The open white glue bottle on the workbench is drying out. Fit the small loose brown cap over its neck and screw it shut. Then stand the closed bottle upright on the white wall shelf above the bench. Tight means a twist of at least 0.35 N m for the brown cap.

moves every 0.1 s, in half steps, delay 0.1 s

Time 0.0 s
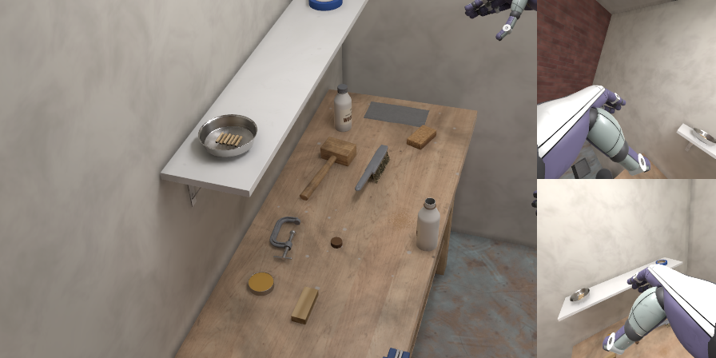C540 R609696609424558472457487590093t515490622i521603619m504605623r487605619l472601598e676727657 L616721494426542552565526572093t515510622i521397619m504395623r487394619l472399598e686773439

hold
R497506503500498497500 L497504503500502500500
R491516506501494493500 L493514507499506499500
R477534514503486486500 L483530517499512496500
R463556522506478477500e486532531 L472548528497518494500
R450576530506470469500e480542537 L460564539494524491500
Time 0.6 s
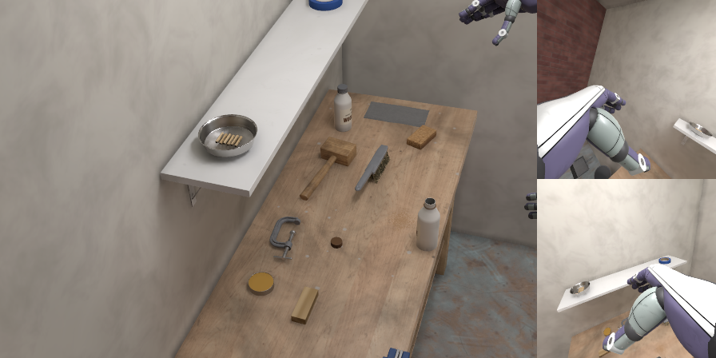C540 R605704611434567466447490584093t515490622i521603619m504605623r487605619l472601598e673732661 L612728498431544557571525566093t515510622i521397619m504395623r487394619l472399598e684777439

R445588535507464465500e477546537 L456574547493530490500
R439594535509462460500e466548531 L453580547494532489500
R439596532509462460500 L453582547496532490500
R439598532507462462500 L453580547494532491500
R442598535506462463500 L452582545494532491500
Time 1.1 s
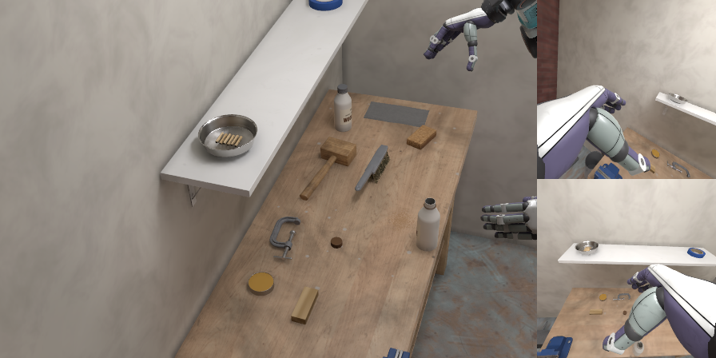C540 R590731620476586455421509561093t515490622i521603619m504605623r487605619l472601598e663745669 L600750511455554571589520541093t515510622i521397619m504395623r487394619l472398598e677791442

R450600538502460467500 L457582548497532492500
R460602542494460475500 L463584548501530493500
R467604547487458482500 L469586548504526496500
R474606548483458486500 L473588549507524499500
R479608549479458487500 L476590549511524500500
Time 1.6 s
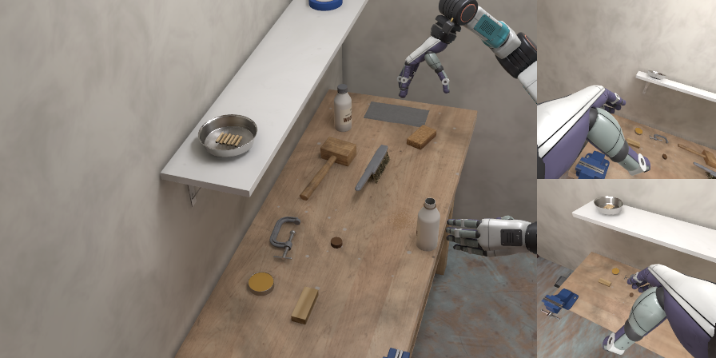C540 R580759631515584448408531525093t515490622i521603619m504605623r487605619l472601598e653766676 L591773525479554581598515515093t515510622i521397619m504395623r487394619l472398598e671808449

R480608548479458487500 L479592549514522500500e497572525
R481608547479462490500 L480592548514520500500
R489608545475466494500 L479592547514520500500
R496610544472470500500 L481594547516516501500
R501612544469474506500e499612499 L484596544516510501500
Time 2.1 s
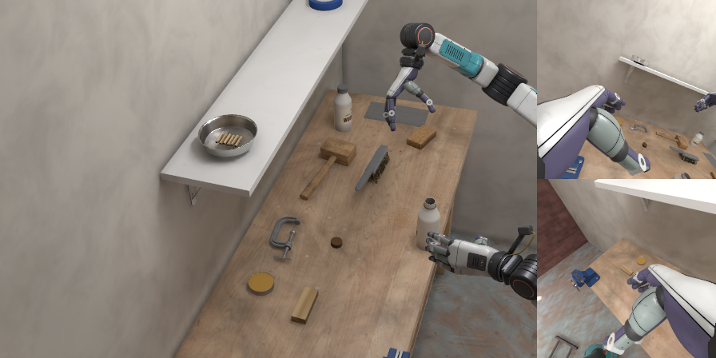C540 R577789643540569439409538484093t515490622i521603619m504605623r487605619l472601598e648793678 L586799538495542590599515498093t515510622i521397619m504395623r487394619l472398598e671828458

R507612541467480510500e506618492 L489598540516504501500
R513612538466484511500e510616484 L491598537516500501500
R513612535466484514500e518590487 L493600535516496501500
R513616538467486513500e520568489 L493600535516494501500
R517614537472492511500e523560489 L490600532513492501500
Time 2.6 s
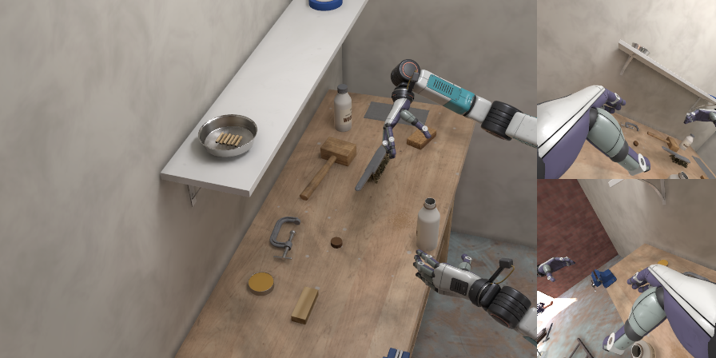C540 R580820654544551426411519460093t515490622i521603619m504605623r487605619l472601598e652820675 L583826549495529596599516501093t515510622i521397619m504395623r487394619l472398598e677847468

R523612531476500510500e530562487 L489600528510490499500
R530610527482510510500e544570485 L487602524507488496500
R537610526486520508500e558578482 L486602517503484494500
R540610523489526506500e568576478 L486600514499482493500
R541610521491528506500 L484602513497480492500
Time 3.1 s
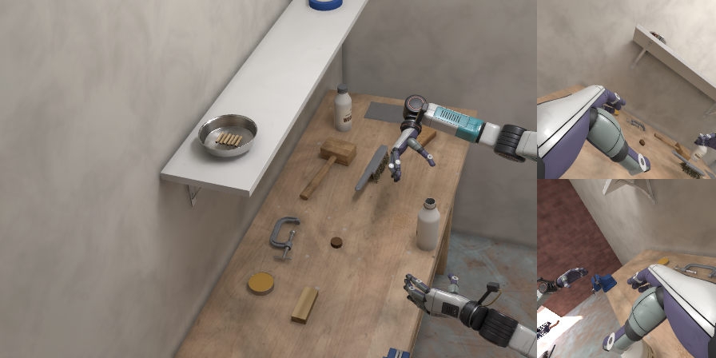C540 R588853662527540412404504472093t515490622i521603619m504605623r487605619l472601598e665839670 L578856555482525595598512515093t515510622i521397619m504395623r487394619l472398598e684859479

R541610521491528506500 L482602513499478490500
R541612521491528506500 L482602513499478490500
R538604519491526506500 L483594511499480493500
R534592517493522504500 L486584508499484493500
R524570513494518503500 L489564506497488494500
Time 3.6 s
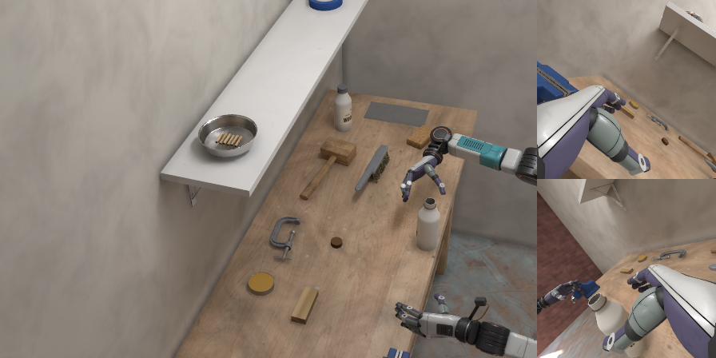C540 R597881667503533406400498495093t515490622i521603619m504605623r487605619l472601598e679854662 L573882558468527591595504532093t515510622i521397619m504395623r487394619l472398598e687866492

R516546507497512503500 L493542504499490496500
R508522503 L496522501
R504506501 L499508501
hold
hold
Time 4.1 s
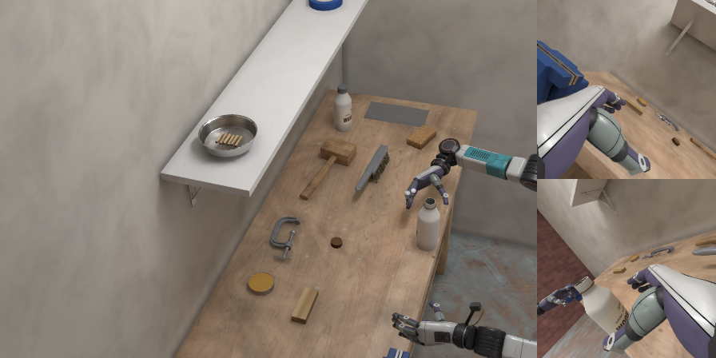C540 R599885667500533406400496499093t515490622i521603619m504605623r487605619l472601598e680856659 L572886559465528589594504535093t515510622i521397619m504395623r487394619l472398598e687867496

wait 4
R500498500
hold
hold
R500500497
R496508484t500504500i500497501m500496500r500496500l500498501
R490518467499502499500t500505500i500496501m500495500r500495500l500497502
R487528448i500496501m500495500
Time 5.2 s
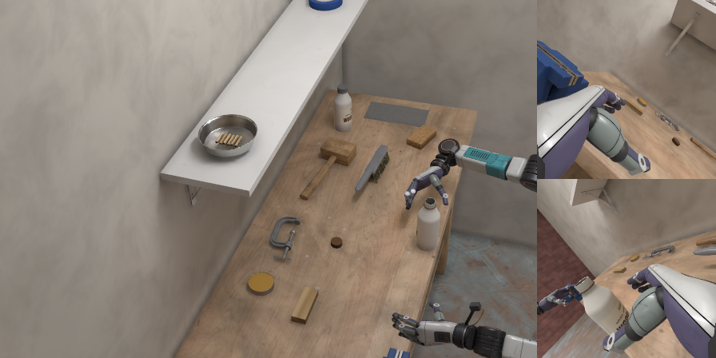C540 R598886665500533405400496499093t515492622i521602619m504603623r488603620l472600599e680858658 L572886559465528589594504535093t515510622i521397619m504395623r487394619l472398598e687867496

R489532432t500505500m500495500r500496500
R495532424t500505500m500495500r500495500l500497501
R497528426m500496500l500497502e526528463
R500520443499500501500i500499501
R502512465i500496501l500501500
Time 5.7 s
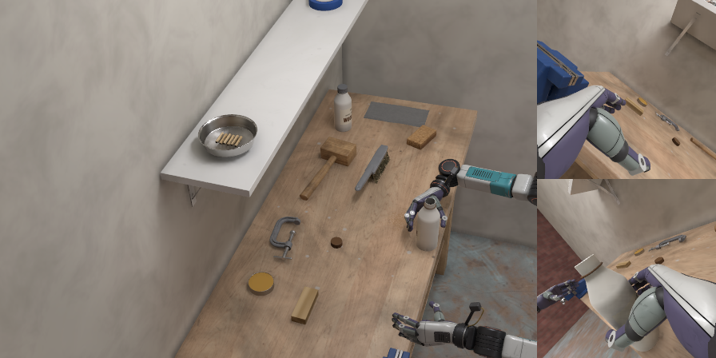C540 R596895647499532405400497500083t515499622i521599620m504596623r488596620l472596601e686865648 L572886559465528589594504535093t515510622i521397619m504395623r487394619l472398598e687867496

R500506483m500499500l500499501
R500502494i500497501
hold
hold
hold
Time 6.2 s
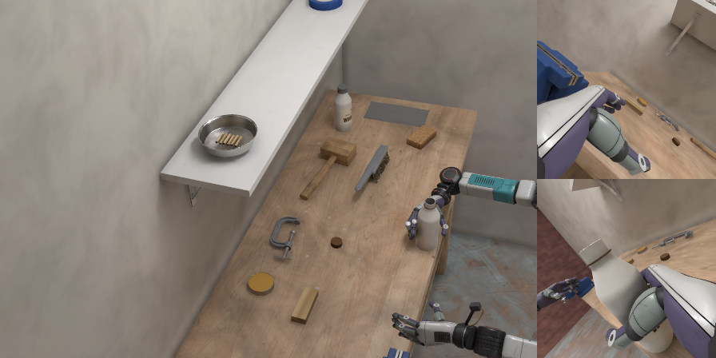C540 R596896644499532405400496500080t515500622i521595622m504595623r488596620l472595602e686866646 L572886559465528589594504535093t515510622i521397619m504395623r487394619l472398598e687867496

hold
Rt500503500m500496500r500497500l501497501
Rt500504500m500495500r500496500l501496502
Rt500504500m500495500r500496500
Rt500504500m500495500r500496500
Rt500504500m500495500r500496500l500497501
Rm500495500r500496500l500496501
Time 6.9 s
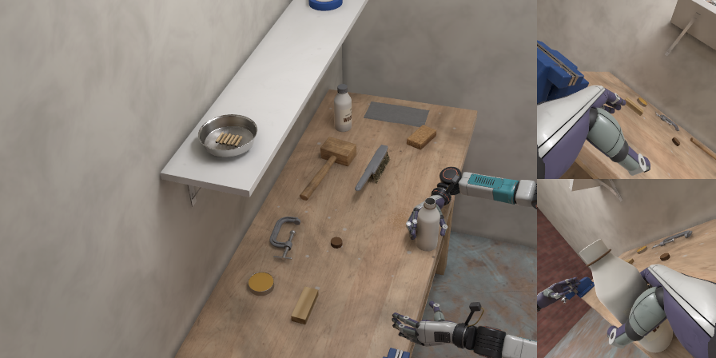C540 R596896644499532405400497500072t515504622i521595622m504589623r488591620l472591604e686866646 L572886559465528589594503535093t515510622i521397619m504395623r487394619l472398598e687867496

Rt500503500m500495500r500496500
Rt500503500m500495500r500496500l500499500
Rm500495500r500496500l500501500
Rt500503500m500495500r500495500l500502500
Rm500495500r500496500
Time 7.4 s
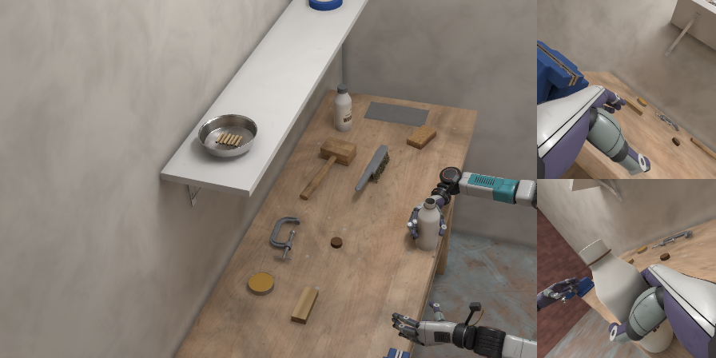C540 R596896644499532405400497500064t515509622i521595622m504581623r488585620l472588605e686866646 L572886559465528589594504535093t515510622i521397619m504395623r487394619l472398598e687867496

Rt500503500m500495500r500495500l500498501
Rt500503500m500495500r500495500l500496501
Rm500495500r500495500l500496501
Rt500502500m500495500r500495500l500497501
Rt500499500m500499500r500501500
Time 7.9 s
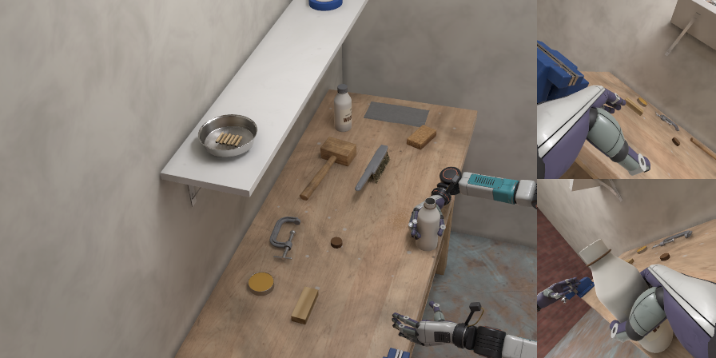C540 R596896644499532405400497500058t515512622i521595622m504574623r488578620l472585605e686866646 L572886559465528589594504535093t515510622i521397619m504395623r487394619l472398598e687867496

Rt501513498i500493501m500497499l500497501
Rt502528494i500485502m500494498r500503500
Rt503536490i499481502m500491497r500499500
Rt502530491m500489496r500496499l500497501
R500492500t502532490i500484501m500485496r500495499
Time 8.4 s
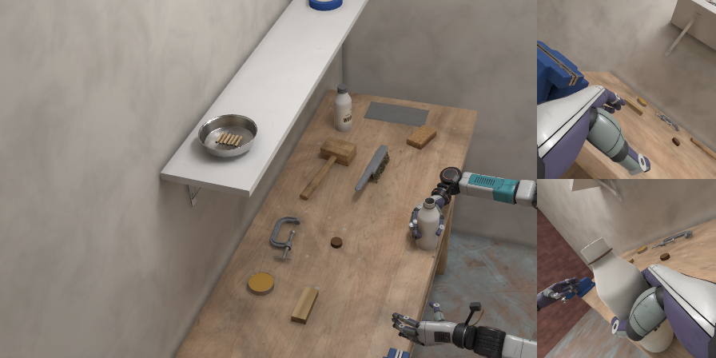C540 R596896644499532405400496500047t516518621i521588623m504573622r488579620l472583606e686866646 L572886559465528589594504535093t515510622i521397619m504395623r487394619l472398598e687867496

R500482500r500495499l500497501
R499466496t503533490m500488497l501497501
R497450489
R490448470
R480460446500498500500
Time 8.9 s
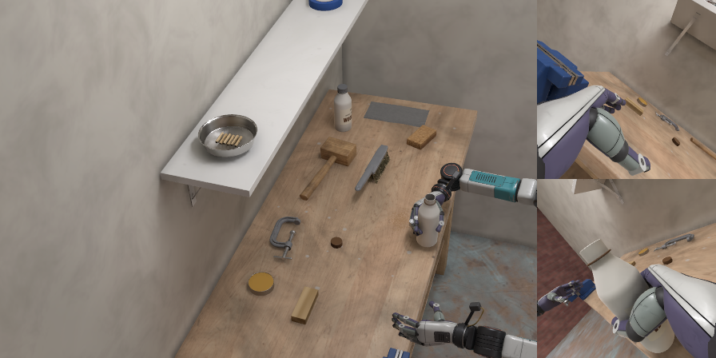C540 R595888642499532405400497500046t515517621i521587623m504570622r488576619l472580607e689866646 L572886559465528589594503535093t515510622i521397619m504395623r487394619l472398598e687867496

R469476424500496500500
R464488409
R462494405503498500500
R462492402503496500500
R462494405500496500500
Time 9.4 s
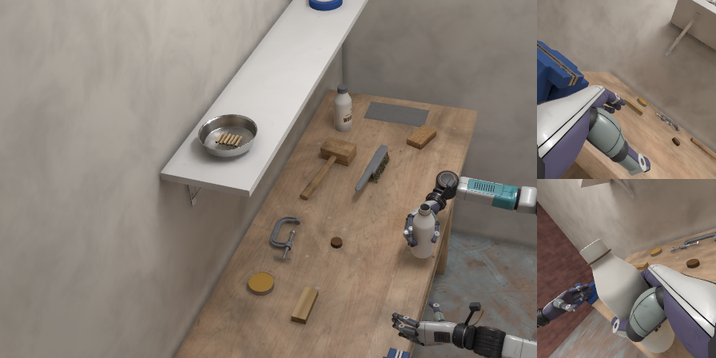C540 R585883616503533406400497496046t516517621i521587623m504570622r488576619l472580607e686870639 L572886559465528589594504535093t515510622i521397619m504395623r487394619l472398598e687867496

R462498408500498500500
R461504412500498500500
R461508415501498501500
R461512418501498501500
R461514421500496500500
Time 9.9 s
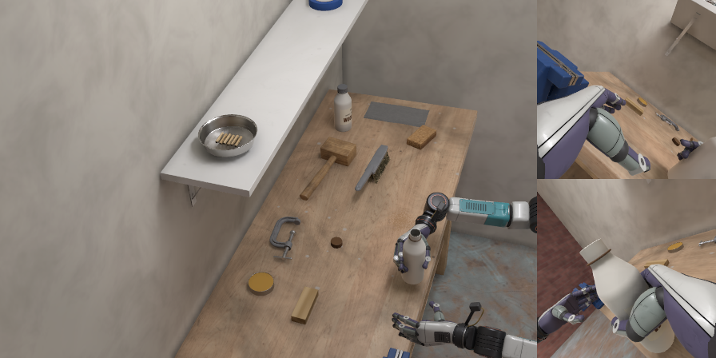C540 R575885594505533406400496494046t516517621i521587623m504570622r488576619l472580607e677874629 L572886559465528589594503535093t515510622i521397619m504395623r487394619l472398598e687867496

R462512422
R463510426
R472508438501498499500
R480506458t501533489i499485500m501489497r500497500l500498500
R490502479501500501500
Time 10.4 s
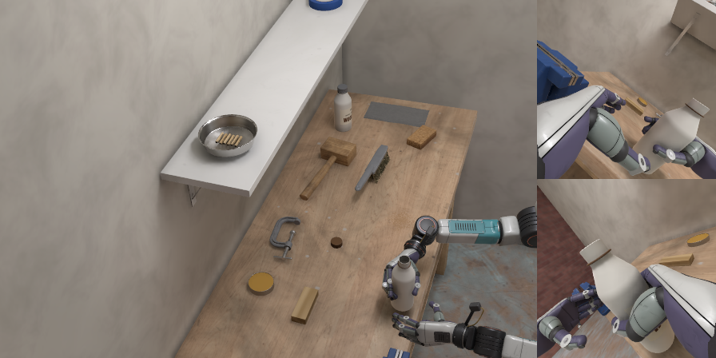C540 R566888575508532406400497491046t516517621i521587623m504570622r488576619l472580607e667874620 L572886559465528589594503535093t515510622i521397619m504395623r487394619l472398598e687867496

R497500494
hold
hold
hold
R501504501
R501508501
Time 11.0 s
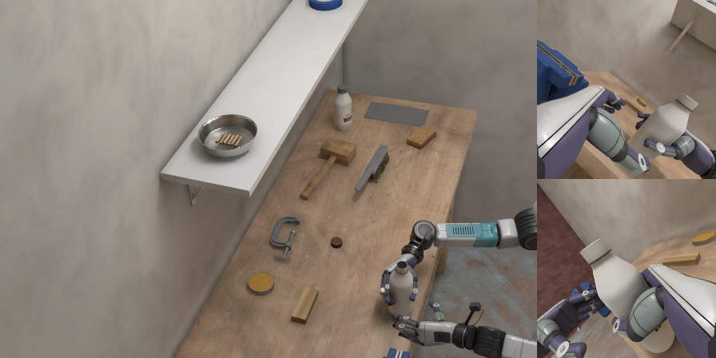C540 R565889574507533406400497491046t515518621i520587623m504570623r487576619l472580607e667874619 L572886559465528589594503535093t515510622i521397619m504395623r487394619l472398598e687867496

R500508500
R500508500
R501510499
R501510499
R501510501
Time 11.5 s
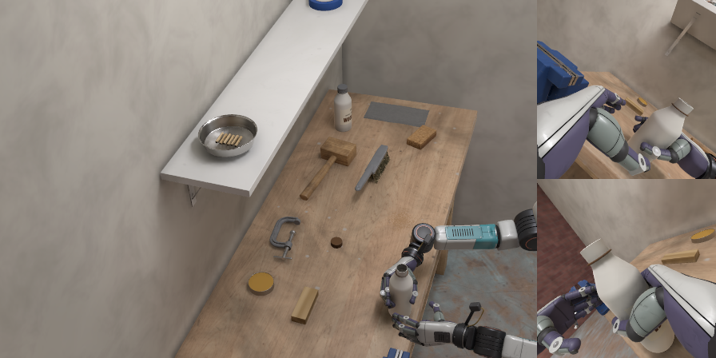C540 R565892573507533406400497491046t515518621i520587623m504570623r487576619l472580607e667874618 L572886559465528589594504535093t515510622i521397619m504395623r487394619l472398598e687867496

R501510501
R501508501
R500508500
R500510500t501532490i501486500m500490497
R500510500
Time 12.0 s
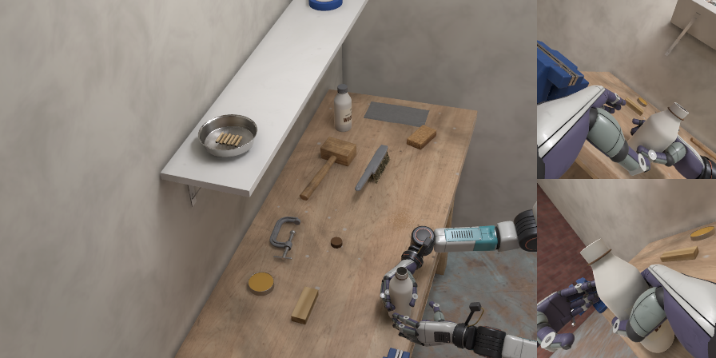C540 R565895573507533406400496491046t515518621i520587623m504570623r487576619l472580607e666874618 L572886559465528589594503535093t515510622i521397619m504395623r487394619l472398598e687867496

R501510501
R501510501
R500498500
hold
hold
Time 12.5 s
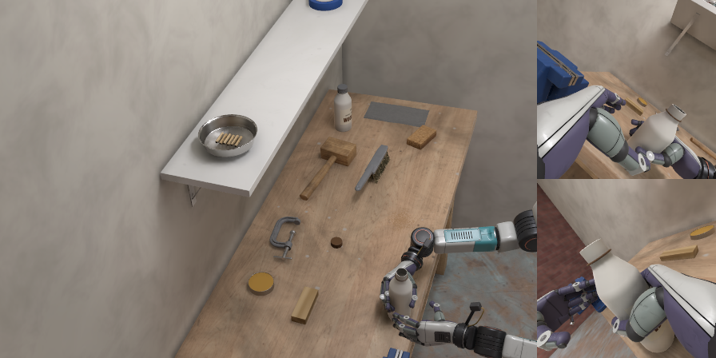C540 R565896574507533406400497491046t515518621i521587623m504571623r487576619l472581607e666874618 L572886559465528589594503535093t515510622i521397619m504395623r487394619l472398598e687867496

R503498500
hold
hold
R503498500500502500500t501526494i499489501m501492498l500499500
R503500500500504500500t500510498i500496500m500497499r500499500
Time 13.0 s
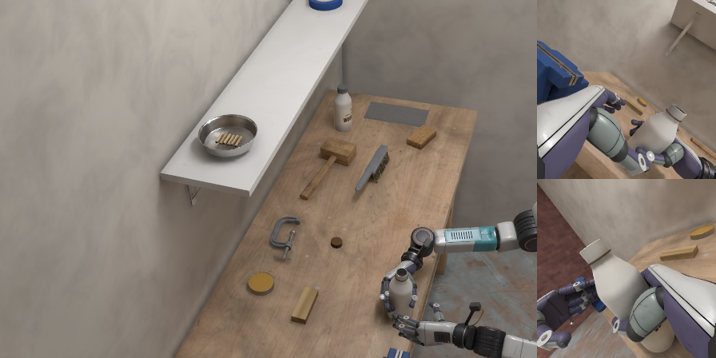C540 R565896573506533406400497492047t515517621i521588623m504571623r487576619l472581607e667874618 L572886559465528589594503535093t515510622i521397619m504395623r487394619l472398598e687867496

Rt500499500i500501500m500501500r500501500l500501500
hold
Ri500499500r500501500l500501500
Rt499500499i500499500m500500499r500501500l500501500
Rt499499500i500501500m500502500r500503500l500503499
Rt499494500i500504499m500508500r500508500l500505499
Rt499489500i500509498m500517500r500512500l500509497
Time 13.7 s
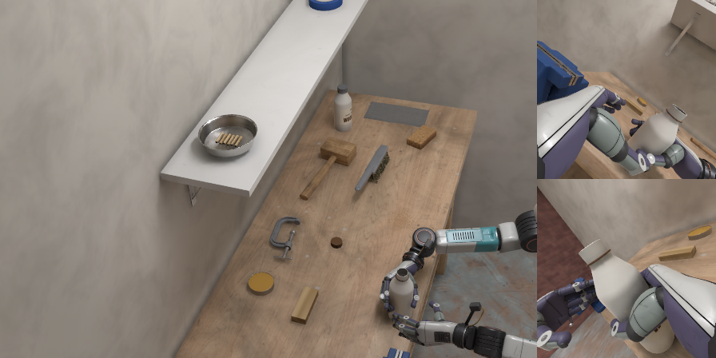C540 R565896574506533406400497493055t515513622i521592622m504574623r487579619l472584606e667875617 L572886559465528589594504535093t515510622i521397619m504395623r487394619l472398598e687867496

Rt500485499i500512496m500520499r500513500l500508497
Rt500487500i500512496m500517500r500511500l500508497
Rt500490500i500505498m500513500r500509500l500508496
R500498500t500491501m500511501r500509501l500508496
Ri500498501m500508500r500510500l499507497
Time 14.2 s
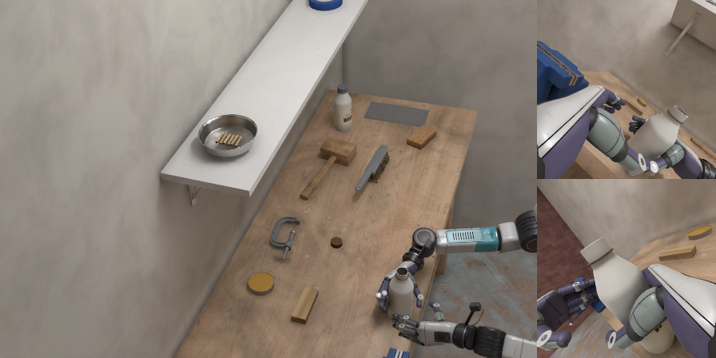C540 R565896573506533406400497493091t515495622i521605618m504599623r487597620l472597601e667875617 L572886559465528589594504535093t515510622i521397619m504395623r487394619l472398598e687867496

R500494508500498500500
R499490518500496500500
R497484537
R497480551
R496474564
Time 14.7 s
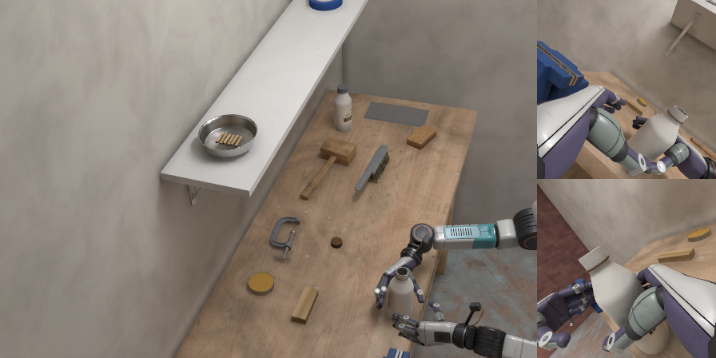C540 R564893581507533406400497491093t515490622i521604619m504605623r487605620l471602598e666873622 L572886559465528589594503535093t515510622i521397619m504395623r487394619l472398598e687867496

R493470572504500501500
R488474573513502504500
R483480573523506509500
R480488571535508513500
R474492568544510516500
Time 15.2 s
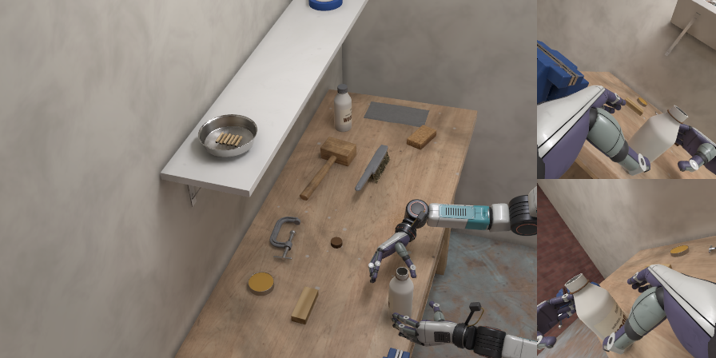C540 R561888599503545411400493494093t515490622i521604619m504605623r487605620l471602598e664869634 L572886559465528589594503535093t515510622i521397619m504395623r487394619l472398598e687867496

R471494568548510517500
R470498566549510519500
R469498568551512520500
R467498569552512519500
R464500572552512516500
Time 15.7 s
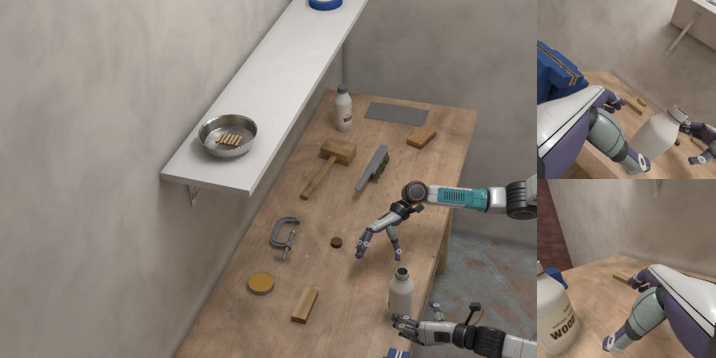C540 R551888621482582445403477497093t515490622i521604619m504605623r487605620l471602598e663864643 L572886559465528589594504535093t515510622i521397619m504395623r487394619l472398598e687867496

R462502575551512514500
R459502580549512513500
R456502583551512511500
R457502576547512510500
R464502564541510510500
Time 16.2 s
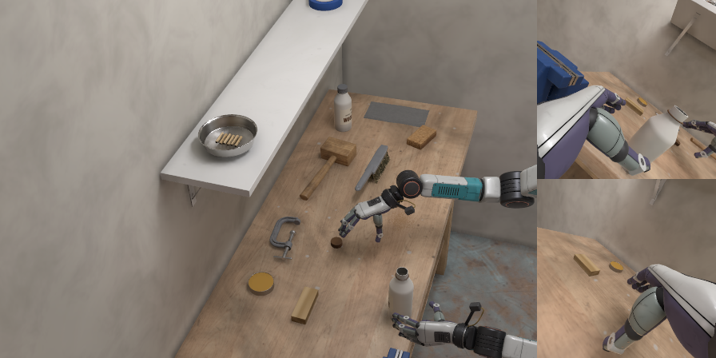C540 R540889642469594486405468495093t515490622i521604619m504605623r487605620l471602598e658859648 L572886559465528589594504535093t515510622i521397619m504395623r487394619l472398598e687867496

R476500544530506507500
R487500527518504504500
R494502514
hold
hold
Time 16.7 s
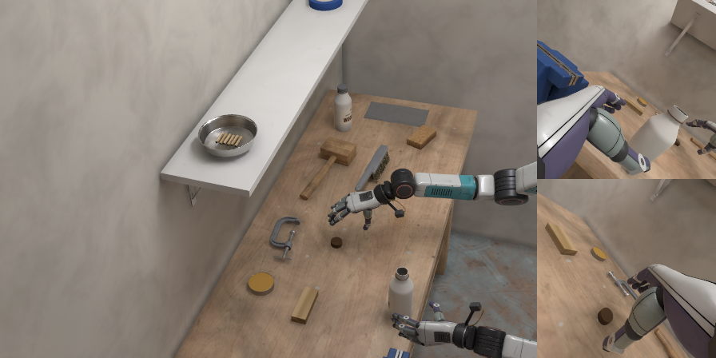C540 R535890652465593505407465492093t515490622i521604619m504605623r487605620l471602598e656858648 L572886559465528589594503535093t515510622i521397619m504395623r487394619l472398598e687867496

hold
R501498499
Ri501500500r500493502l500499501
Ri502500500m501500500r500470501l501484506
Ri502500500m502500500r502440485l505455503
Rm502500500r504436461l509438483
Ri501500500r504456458l508450470
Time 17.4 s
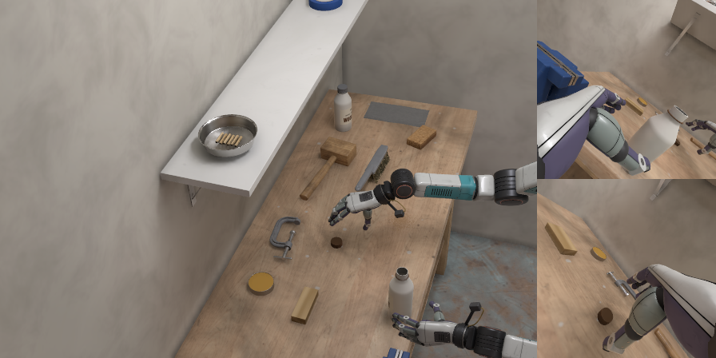C540 R535890652465593505407465492093t515490622i523604619m505605623r488561616l474573605e656858648 L572886559465528589594504535093t515510622i521397619m504395623r487394619l472398598e687867496

Rr502483471l506473470
Rl503493486
Rr500499496
R497502500500500497500t500503500i500497501m500496500r500500498l502499496 L500502506t500497500i500503501m500503500r500504500l500502501
R492510503500500492500t500507500i500494502m500493500 L499504513t500495500i500504501m500505500r500505500l500503502
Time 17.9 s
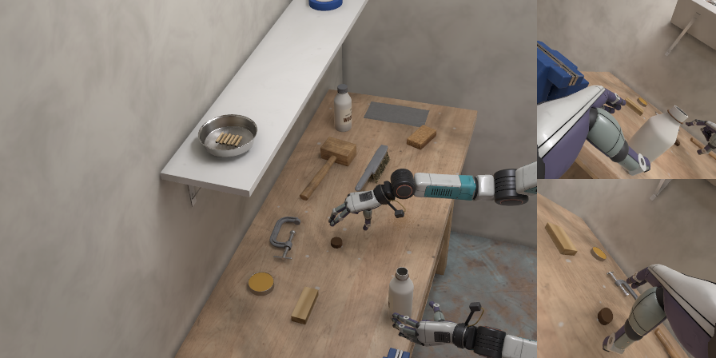C540 R535890651465594505406465492093t515490622i524604619m506605623r491531579l480534575e655858648 L572886559465528589594504535093t515510622i521397619m504395623r487394619l472399598e687867496

R482522507497500483500t500510500i500491503m500490500 L496510524i500504501m500505500r500505500
R470538510494502472500t500511500i500490503m500489500 L490516538t500495500m500505500r500504500
R465546513494502466500t500510500i500489502m500489500 L487518549t500495500m500505500r500505500l500503501
R465548513496500467500t500511500i500489501m500489500 L484520552l500503502e465482524
R472546511497500472500t500510500i500493501m500490500 L483520551i500501501
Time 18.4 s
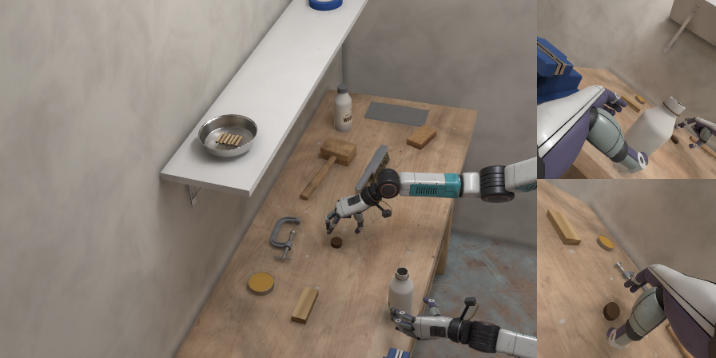C540 R529899654487599502401487494070t515504622i524590623m506590623r491532578l481532571e637848643 L569890568465528590594503535085t515502622i521401620m504403623r488403620l472403601e681865502

R480542508497500480500t500508500i500494500m500495500 L481518549i500504501l500499500
R490538504499500487500t500502500i500498500m501500500 L483518551l500501500
R499532501t501505499i500493500m500495499r500499498l501500498 L484516547
R500524500t500496500i500501500m500498500r500500499l501500500 L486512537
R501516499t500499500i500499500m500498500 L490508524l501502501
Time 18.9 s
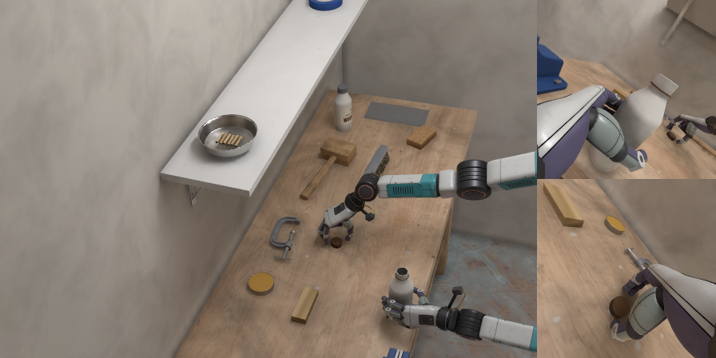C540 R525910655501600500400501494052t515514622i524581623m506581623r491531578l482532570e622837635 L565895581465528590594504535081t515501622i521405621m504404623r488404620l472405602e669855509

R501508499t499500500m500499500 L494504514
Rt501515498i499493500m500493499r500499498l501500498
R501500501t500502500i500499500m500501500r500499500l501500500 Ll500499500
Ri500501500m500502500r500500501
Rr500500501
